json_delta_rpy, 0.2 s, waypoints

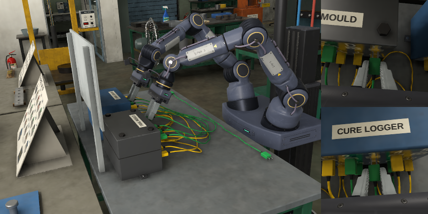R 648 -177 974, 50 1 -87, 1 -100 -1, 21. L 648 73 974, 50 0 -87, 0 -100 0, 21. Camera 1033 1238 1456, -33 -88 -35, -93 37 -6

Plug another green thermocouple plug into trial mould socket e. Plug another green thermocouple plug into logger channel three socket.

{"right": {"position": {"x": 6.8, "y": 0.8, "z": 0.2}, "rotation": {"roll": 0.0, "pitch": -0.1, "yaw": 0.0}, "grip": 0.00}, "left": {"position": {"x": 7.1, "y": -0.4, "z": 0.5}, "grip": 0.00}}
